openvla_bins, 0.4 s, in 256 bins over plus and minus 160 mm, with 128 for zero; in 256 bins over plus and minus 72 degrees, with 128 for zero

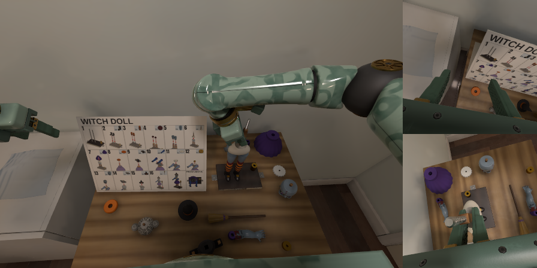R 125 18 540, 50 51 70, 5 79 -61, 9. L -416 -1 453, -1 30 95, 100 -6 3, 67. Base. Head -3 52. Camera 681, 0 -61 -79

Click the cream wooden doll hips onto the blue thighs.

129 138 140 127 129 127 0 128 128 128 128 128 128 155 128 128 128 128 128
